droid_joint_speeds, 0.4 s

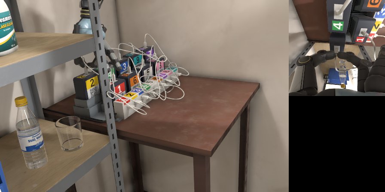R joints -8 73 -29 72 59 49 142, 878 -56 179, 9 22 -97, -99 13 -6, 5, tips 0 -17 158, 30 126 155, 0 11 159, -30 123 158. Torso joints 821. Base. Camera 191 822 484, 43 -82 -37, -90 -43 -9

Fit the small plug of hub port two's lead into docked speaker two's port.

[0.00, 0.00, 0.00, 0.00, 0.00, 0.00, 0.00, 1.00, 0.000, -0.010, 0.006, 0.000, 0.000, 0.000, 0.000, 0.000, 0.000, 0.000, 0.000, 0.000, 0.000, 0.000, 0.000, 0.000]
